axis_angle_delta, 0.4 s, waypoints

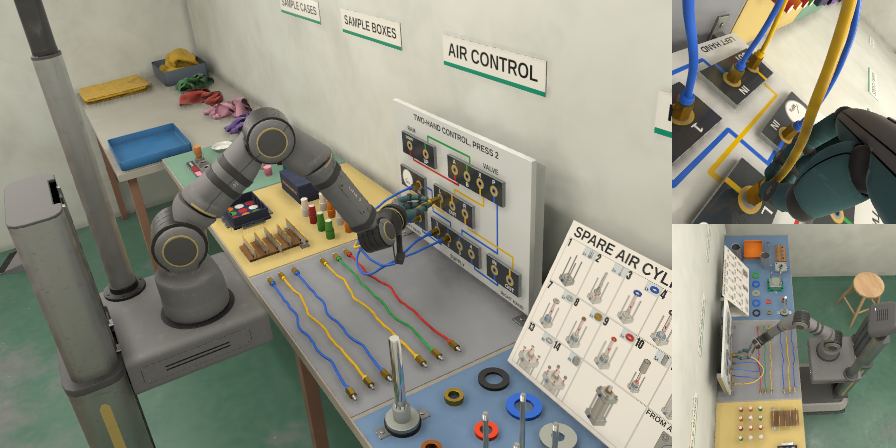R 618 23 179, 99 0 -11, 0 100 0, 1, tips 14 33 103, 17 47 105, 3 45 104. Base. Camera -78 -1133 881, 33 81 -48, 89 -43 -12

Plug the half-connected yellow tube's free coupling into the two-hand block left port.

position: 1.2 -0.1 0.3; rotation: 0.24 -0.72 -0.66 0.1; gripper: 0.0; thumb: 0.0 0.4 -0.2; index: 0.0 -0.4 -0.2; middle: 0.0 0.0 0.1
base: 0.0 0.0 0.0
